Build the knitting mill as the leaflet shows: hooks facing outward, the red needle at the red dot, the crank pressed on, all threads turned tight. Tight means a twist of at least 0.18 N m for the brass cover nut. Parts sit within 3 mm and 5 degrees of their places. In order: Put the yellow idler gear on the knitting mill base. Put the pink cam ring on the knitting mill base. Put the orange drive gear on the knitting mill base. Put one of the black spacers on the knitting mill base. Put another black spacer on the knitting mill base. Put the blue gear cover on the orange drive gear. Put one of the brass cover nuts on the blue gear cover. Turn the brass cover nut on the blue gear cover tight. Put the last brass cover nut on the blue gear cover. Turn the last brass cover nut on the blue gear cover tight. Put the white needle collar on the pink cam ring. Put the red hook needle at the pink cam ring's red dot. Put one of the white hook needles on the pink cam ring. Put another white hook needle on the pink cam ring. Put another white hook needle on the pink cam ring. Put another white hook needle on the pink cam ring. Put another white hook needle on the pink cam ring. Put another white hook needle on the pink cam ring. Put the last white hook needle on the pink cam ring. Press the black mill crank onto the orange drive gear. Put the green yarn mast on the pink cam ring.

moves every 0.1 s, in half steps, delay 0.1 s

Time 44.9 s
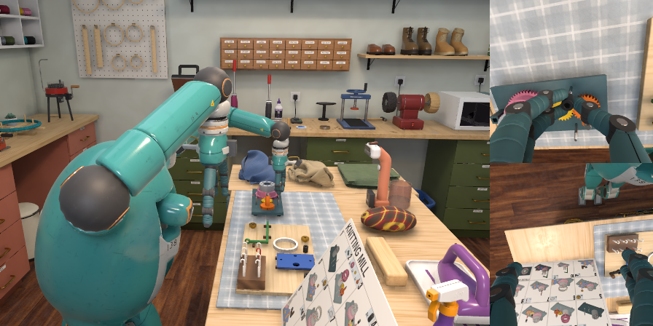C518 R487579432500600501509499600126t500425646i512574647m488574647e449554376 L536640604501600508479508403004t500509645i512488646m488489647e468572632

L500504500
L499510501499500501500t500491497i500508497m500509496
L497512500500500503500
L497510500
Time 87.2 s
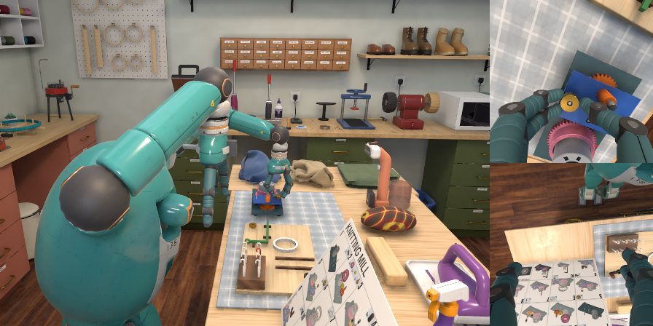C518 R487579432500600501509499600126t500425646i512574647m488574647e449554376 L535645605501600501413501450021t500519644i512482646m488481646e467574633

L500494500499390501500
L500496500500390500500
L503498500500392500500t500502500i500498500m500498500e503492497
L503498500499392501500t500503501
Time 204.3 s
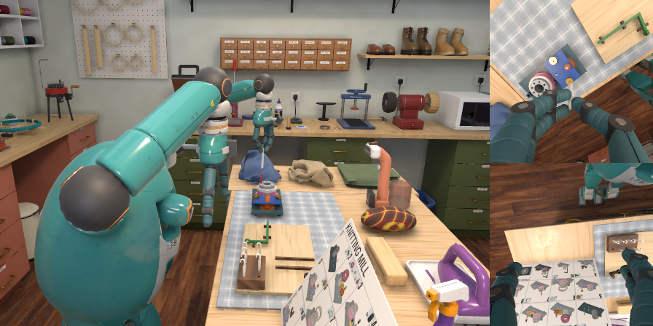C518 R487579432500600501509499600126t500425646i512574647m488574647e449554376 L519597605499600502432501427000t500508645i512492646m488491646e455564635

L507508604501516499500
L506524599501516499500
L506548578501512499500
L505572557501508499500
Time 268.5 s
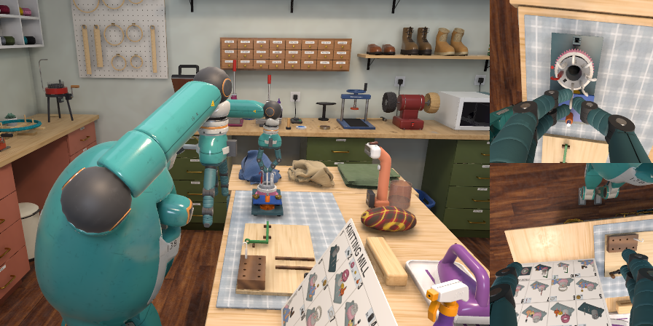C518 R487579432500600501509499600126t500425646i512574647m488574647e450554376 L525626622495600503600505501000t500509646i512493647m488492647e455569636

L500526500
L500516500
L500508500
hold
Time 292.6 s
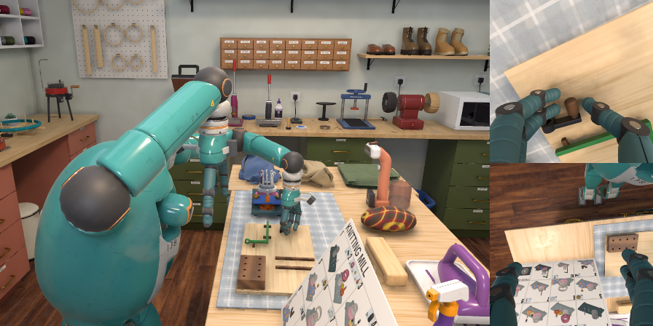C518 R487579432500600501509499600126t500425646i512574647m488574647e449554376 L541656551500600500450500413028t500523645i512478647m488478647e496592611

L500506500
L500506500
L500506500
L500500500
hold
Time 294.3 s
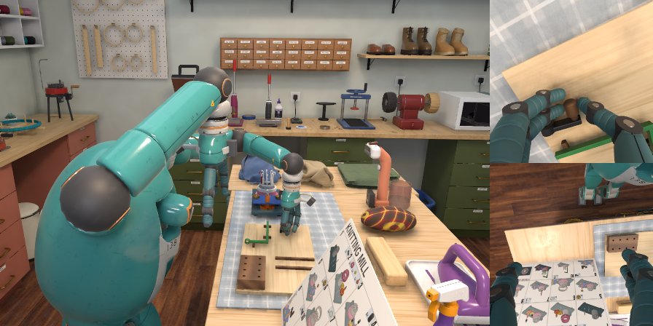C518 R487579432500600501509499600126t500425646i512574647m488574647e449554376 L541656552500600500450500413013t500515645i512486647m488484647e496593611

Lt500501500i500505500m500500499
Li500505500
Li500505500
Li500505500
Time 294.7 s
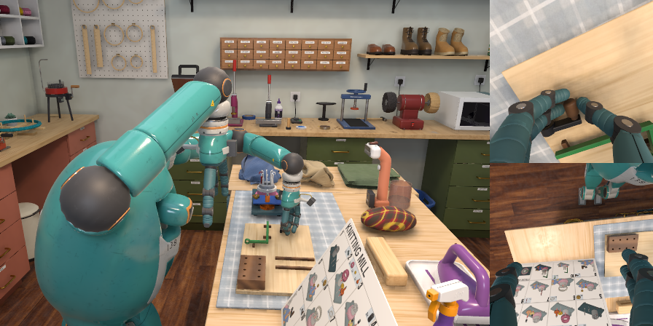C518 R487579432500600501509499600126t500425646i512574647m488574647e449554376 L541656552500600500450500413011t500515646i512491647m488484646e496593611

Lt500497499i500501499m500502500
Lt500494498i500502498m500504499
Lt500490496i500504497m500507498
Lt500492497
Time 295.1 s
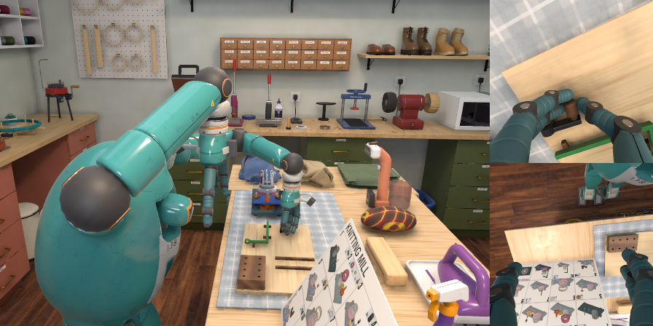C518 R487579432500600501509499600126t500425646i512574647m488574647e449554376 L541656552500600500450500413007t500514645i512495645m488484647e496593611

Lm500508497
hold
hold
L500494500
L500486500
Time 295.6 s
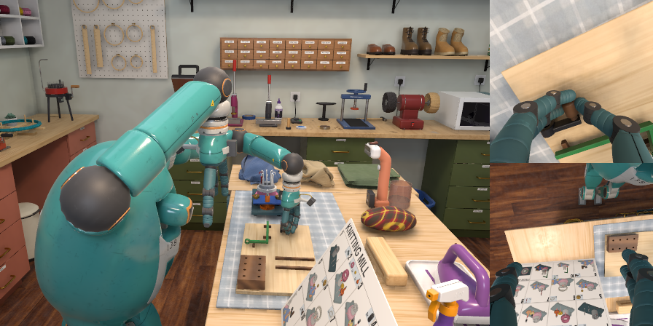C518 R487579432500600501509499600126t500425646i512574647m488574647e449554376 L541656552500600500450500413004t500512644i512497644m488484646e496593611

L500478500
L500474500
L500478500497502494500
L499484499495504488500
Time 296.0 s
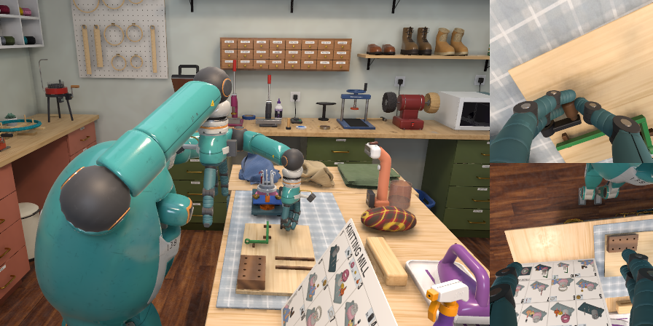C518 R487579432500600501509499600126t500425646i512574647m488574647e449554376 L541651551501600500450500413004t500512644i512497644m488484646e496590612

L499486499492506483500
L500486497491506481500
L500488497491508478500
L500488497489510475500
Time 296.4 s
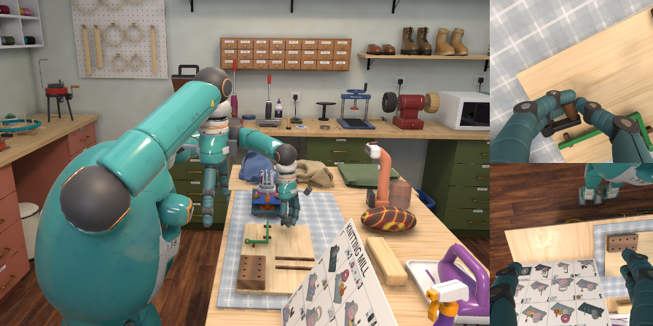C518 R487579432500600501509499600126t500425646i512574647m488574647e449554376 L541648551514599494446502416004t500512644i512497644m488484646e491589617

L500486497487510474500
L499488499487510471500
L499488496486510469500
L499490496486512469500
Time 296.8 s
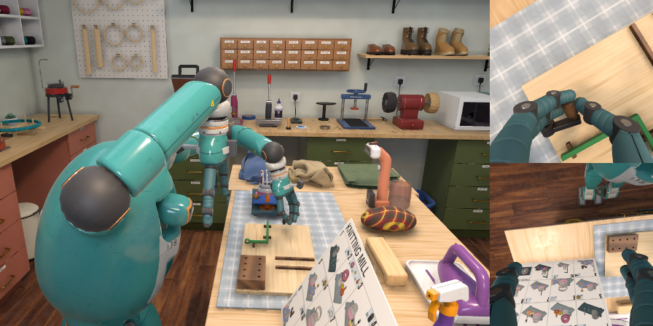C518 R487579432500600501509499600126t500425646i512574647m488574647e449554376 L542645550534593483441507420004t500512644i512497644m488484646e483588625

L502492496486512467500
L503496497486512467500
L500498497485512468500
L500500497483512467500
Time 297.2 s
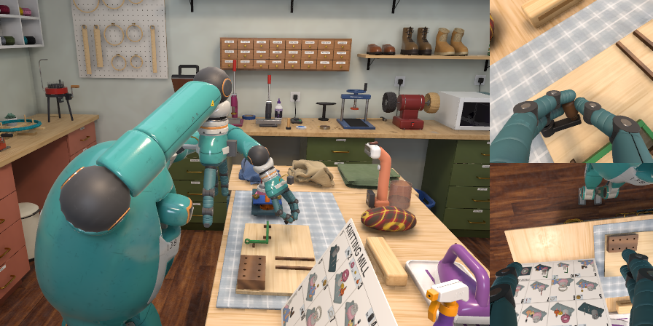C518 R487579432500600501509499600126t500425646i512574647m488574647e449554376 L543643549553579470436514425004t500512644i512497644m488484646e473588631

L503504497486512467500t500495499m500509497
L503508497486512467500
L503508497486512469500
L502510496487512471500
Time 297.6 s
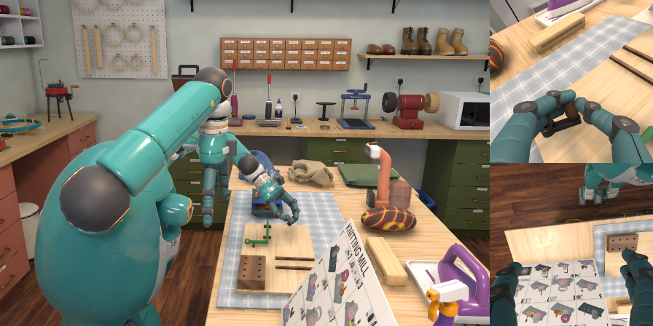C518 R487579432500600501509499600126t500425646i512574647m488574647e449554376 L543644548567560457434523429004t500512645i512498644m488484646e466592636

L502510496487510471500e470556511
L502512496487510474500e460588509
L503510497490508477500e452606503
L503508500491506478500e449606494
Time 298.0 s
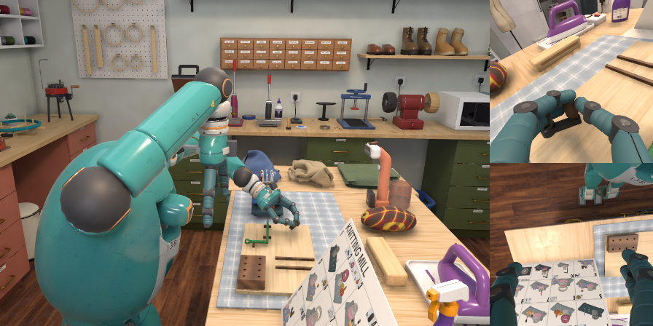C518 R487579432500600501509499600126t500425646i512574647m488574647e450554376 L543646546573542446433530432004t500512645i512498644m488484646e457609637

L503510500492506483500e457584491
L503512500492504485500e467566490
L503512500496502490500e478546490
L500520500e486532491
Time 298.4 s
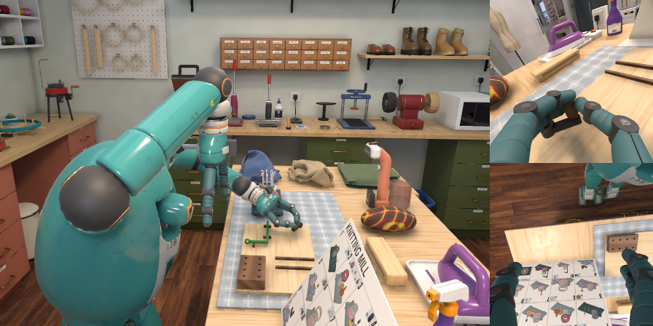C518 R487579432500600501509499600126t500425646i512574647m488574647e450554376 L544648546575529441434534433004t500512645i512498644m488484646e450623635

hold
L500504500
L500504500
hold
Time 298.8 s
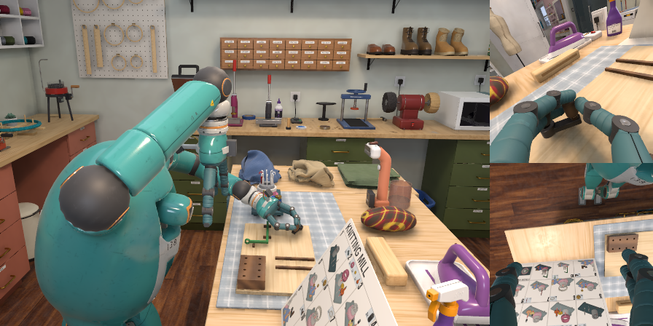C518 R487579432500600501509499600126t500425646i512574647m488574647e449554376 L544650546576529441435535433004t500512645i512498644m488484646e449625635

hold
L500502500
L500506500
L500508500e493516495
L500508500e492518494
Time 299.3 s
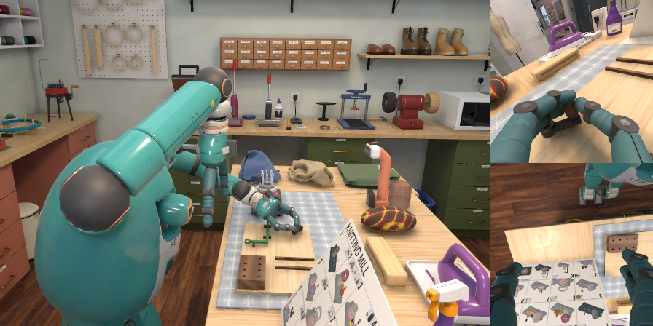C518 R487579432500600501509499600126t500425646i512574647m488574647e449554376 L544651546576529441435535433004t500512645i512498644m488484646e448627634

L500506500t500494497i500501500m500510496e493514495
L500504500e495510497
L500506500e495510497
L500506500e495510497
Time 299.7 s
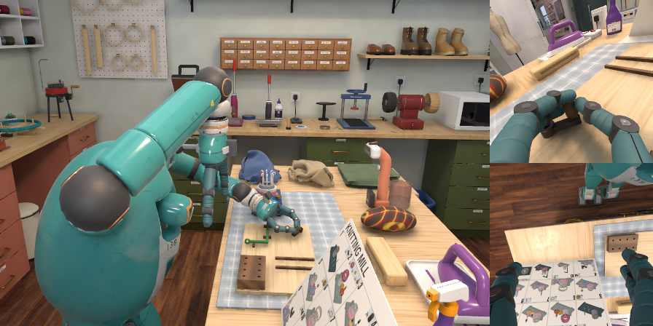C518 R487579432500600501509499600126t500425646i512574647m488574647e449554376 L544652546576529441435535433004t500513645i512498644m488485646e447629633

L501508501e495510497
L500500500e500498500
hold
hold
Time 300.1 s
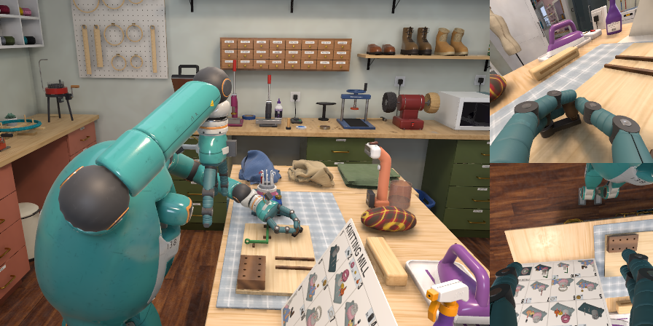C518 R487579432500600501509499600126t500425646i512574647m488574647e449554376 L544652546576529441435535433004t500513645i512498644m488485646e447630633

R500500500
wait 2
L501500501t500495499m500508498
Lt500498499m500503499
Lt500501500i500499500m500499500
Lt500502500i500498500m500498500
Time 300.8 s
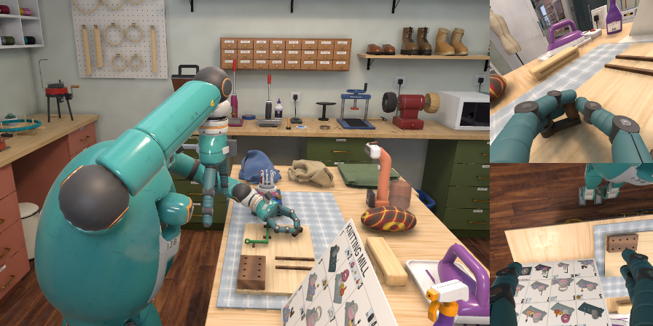C518 R487579432500600501509499600126t500425646i512574647m488574647e449554376 L544652546576529441435535433005t500514645i512498644m488484646e447630633

Lt500503500i500496500m500497500
Lt500504500i500495501m500496500
Lt500509500i500482502m500492500
Lt500507500m500495500
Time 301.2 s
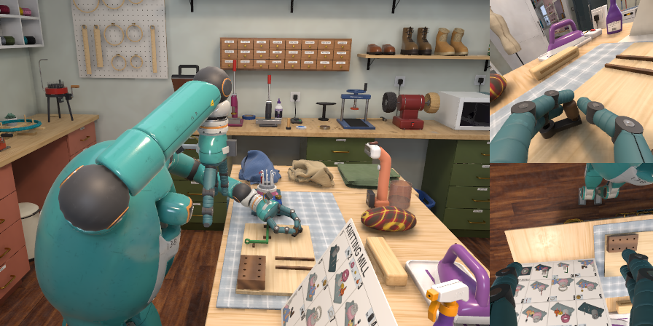C518 R487579432500600501509499600126t500425646i512574647m488574647e449554376 L544652546576529441435535433015t500518645i512492645m488480646e447629633

Li500486502m500498500
Lt500502500
hold
L496492501i500498500
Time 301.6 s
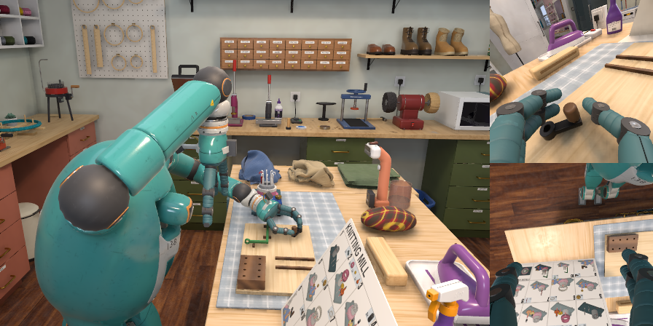C518 R487579432500600501509499600126t500425646i512574647m488574647e449554376 L544652546576529441435535433028t500523645i512479646m488478646e447629633

L493482504
L490472507i500499500e490490509
L490464509e487492509
L493472507503496506500e494496505
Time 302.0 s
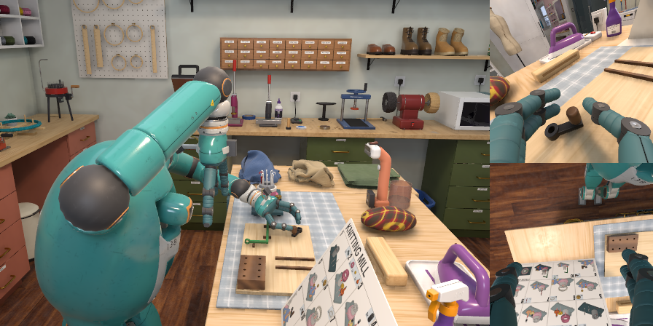C518 R487579432500600501509499600126t500425646i512574647m488574647e449554376 L542647548576529442435535433029t500523645i512478646m488478646e445627635

L498482504507492510500e507498499
L504488502509488516500e522500494
L504490502509482522500e533502489
L505488503511474525500e548504484
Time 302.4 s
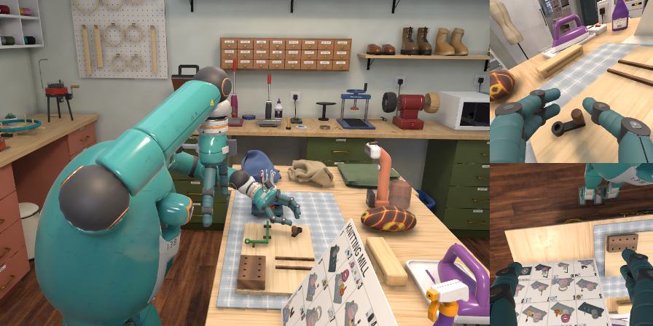C518 R487579432500600501509499600126t500425646i512574647m488574647e449554376 L542643549577541451437531428029t500523645i512478646m488478646e449627634

L507484505511470528500
L507484505511464530500
L507488505511460533500e593488460
L508490506508454536500e600482450
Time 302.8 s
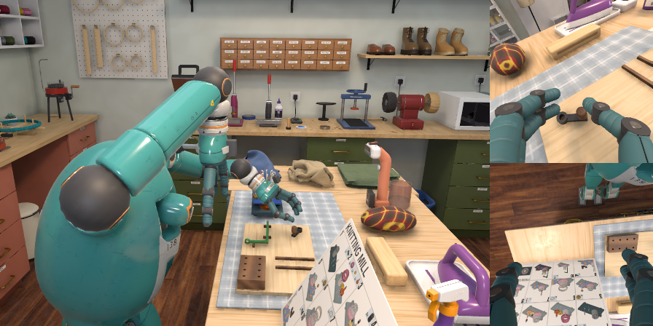C518 R487579432500600501509499600126t500425646i512574647m488574647e449554376 L544640550575561475452524416029t500523645i512478646m488478646e466626627

L511492506505450539500e601486436
L511494506503446540500e597478432
L511496506502444541500e588452440
L511498506496442541500e573436453
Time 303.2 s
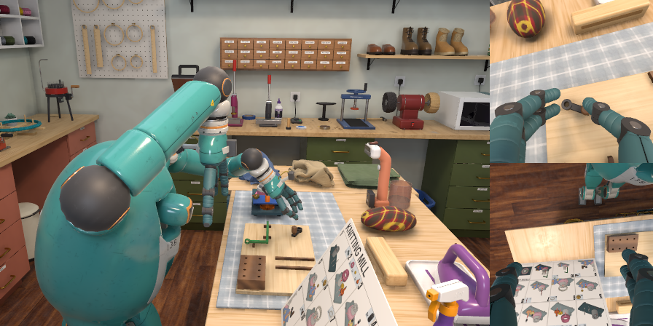C518 R487579432500600501509499600126t500425646i512574647m488574647e449554376 L546640552557582503483516403029t500523645i512478646m488478646e487620614

L511502506492442539500e557436462
L509508508489442536500e543442473
L511506509485442535500e531446480
L512508508481444530500e519450488
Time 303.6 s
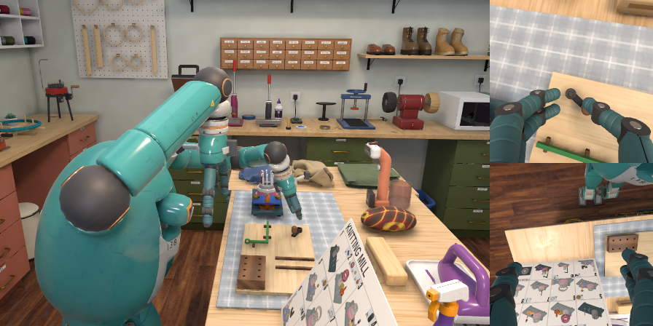C518 R487579432500600501509499600126t500425646i512574647m488574647e449554376 L547641554527595515524509403029t500523645i512478646m488478646e497607607

L511510506480446526500e510454496
L509510508480450523500e505460503
L507512507481456517500e501470507
L505510506482462513500e497478511
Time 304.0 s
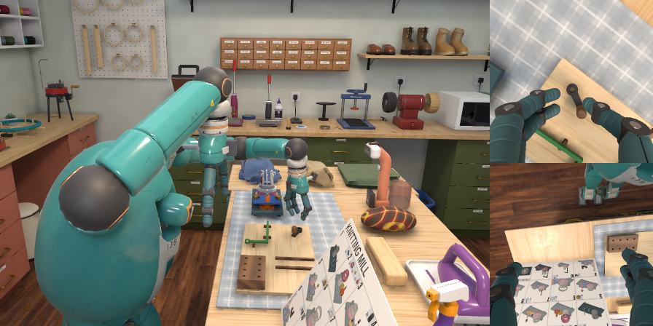C518 R487579432500600501509499600126t500425646i512574647m488574647e449554376 L549644555506600507558503419029t500523645i512478646m488478646e498598607

L504506504485470511500e495490507
L503504503490482507500
hold
hold
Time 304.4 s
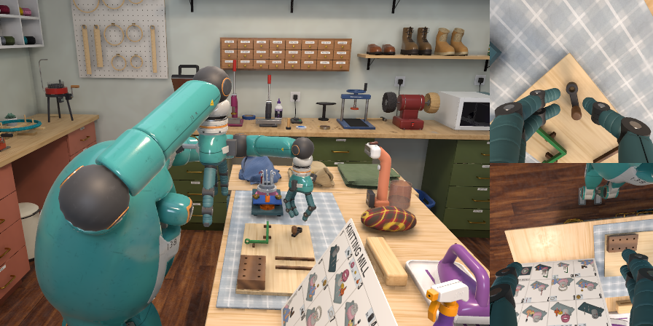C518 R487579432500600501509499600126t500425646i512574647m488574647e449554376 L549645556500600500570500428029t500523645i512478646m488478646e498597608

hold
L503510500501504499500
L504522499
L503536497500504500500
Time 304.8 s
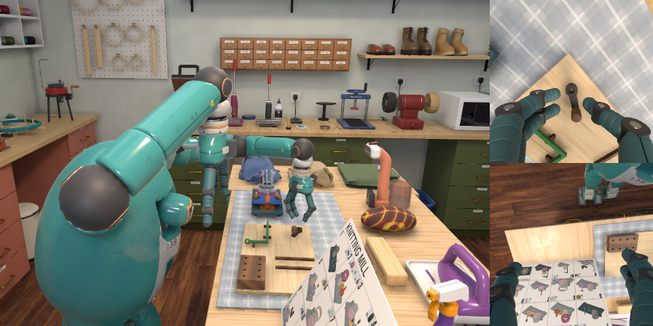C518 R487579432500600501509499600126t500425646i512574647m488574647e449554376 L550647555501600500568500427029t500523645i512478646m488478646e498598608

L503542500
L501538499
L500528500
L500516500
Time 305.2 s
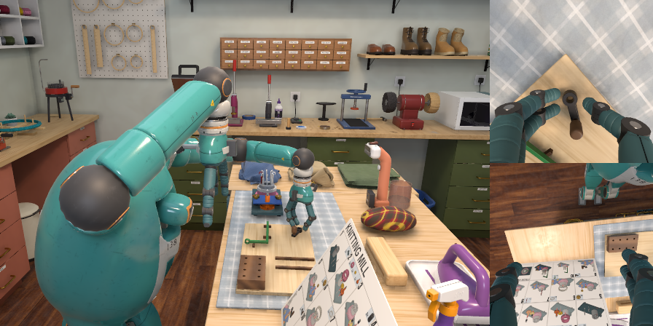C518 R487579432500600501509499600126t500425646i512574647m488574647e449554376 L550655555500600500567500426029t500523645i512478646m488478646e497602608

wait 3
L500500500
L500502500
L500504500
L500506500
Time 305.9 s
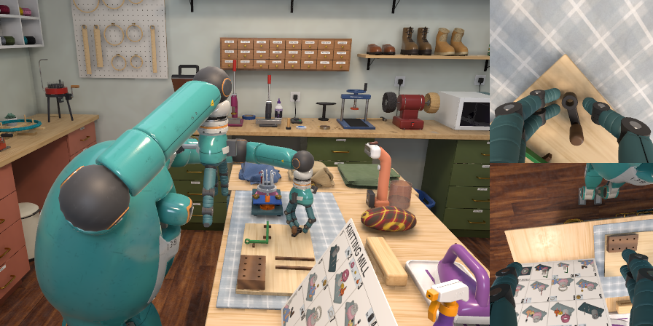C518 R487579432500600501509499600126t500425646i512574647m488574647e449554376 L550656555501600500567500426029t500523645i512478646m488478646e497602608

L500506500
L500506500
L500500500
hold
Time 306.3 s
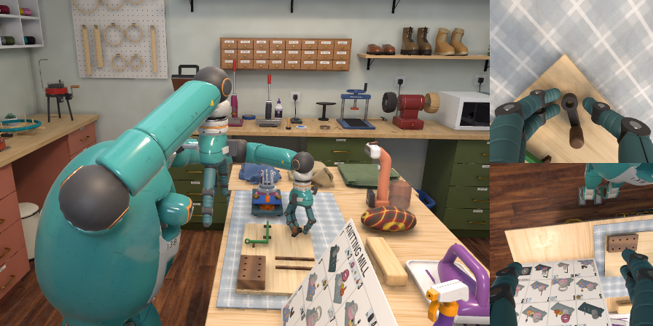C518 R487579432500600501509499600126t500425646i512574647m488574647e449554376 L550657555500600500567500426029t500523645i512478646m488478646e497603608

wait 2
Lm500499500
hold
Lt500498500i500501500m500501500
Lt500490500i500510500m500510500
Lt500493498i500505499m500505499
Lt500477490i500518494m500518494
Lt500464477i500530485m500529485
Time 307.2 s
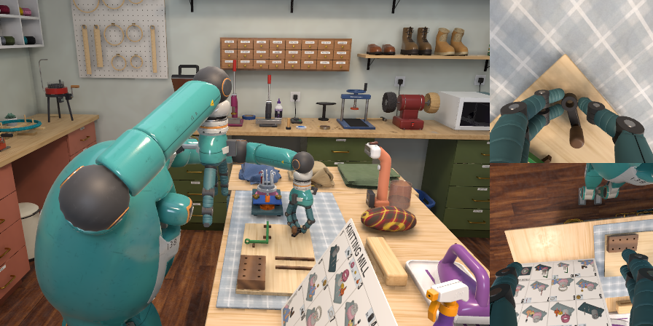C518 R487579432500600501509499600126t500425646i512574647m488574647e449554376 L550657555500600500567500426014t500515644i512485645m488484646e497603608

Lt500460471i500534481m500535481
Lt500463473i500532482m500536480
Lt500464474
Lm500537479
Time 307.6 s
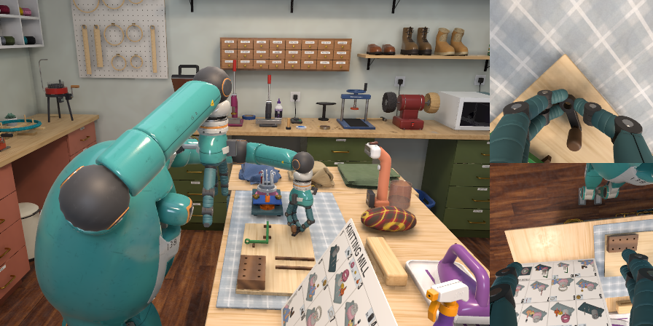C518 R487579432500600501509499600126t500425646i512574647m488574647e449554376 L550657555500600500567500426008t500511642i512488645m488484646e497603608

Lt500465475
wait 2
L500490500
L499478501
L492462515501496501500
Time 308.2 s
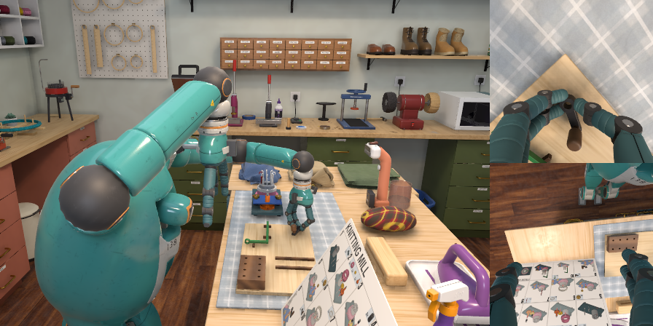C518 R487579432500600501509499600126t500425646i512574647m488574647e449554376 L550654555500600500567500426008t500511642i512488645m488484646e497602608

L481450533503490503500
L468450558503482506500
L459460577504476507500
L454468590505474509500
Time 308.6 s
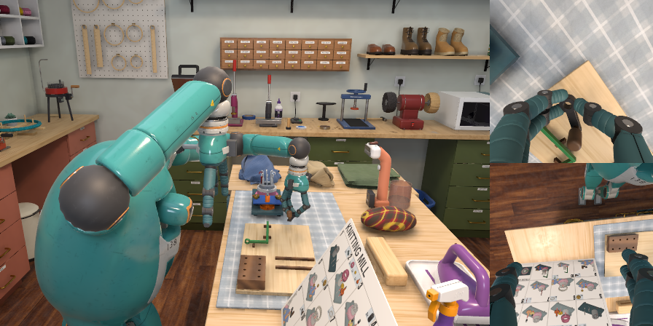C518 R487579432500600501509499600126t500425646i512574647m488574647e449554376 L544644567497600502576504435008t500511642i512488645m488484646e491595616

L452470591505474509500
L451468589504472510500
L451468589504472510500t500466476m500537478
L456474585504474510500
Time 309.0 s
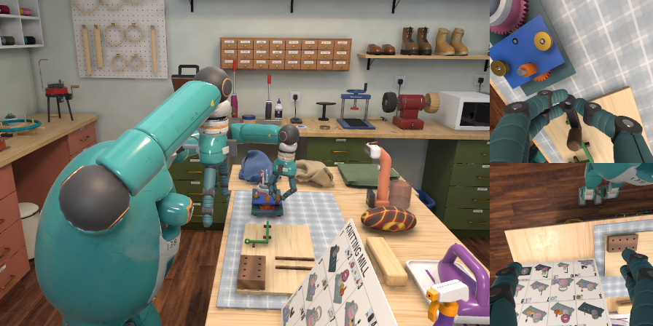C518 R487579432500600501509499600126t500425646i512574647m488574647e449554376 L533637587490599504587511453008t500511642i512488645m488484646e479588628

L459480577502478509500
L473494554503484506500
L486512526501492504500
L495516507
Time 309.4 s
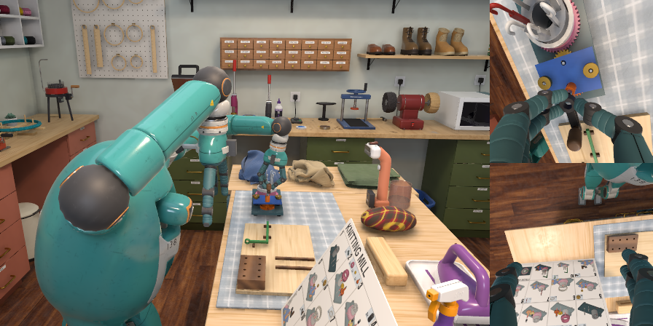C518 R487579432500600501509499600126t500425646i512574647m488574647e449554376 L526636599485599504592516464008t500511642i512488645m488484646e470584633

hold
hold
hold
L500504500
L499508499499500499500t500466477m500538477
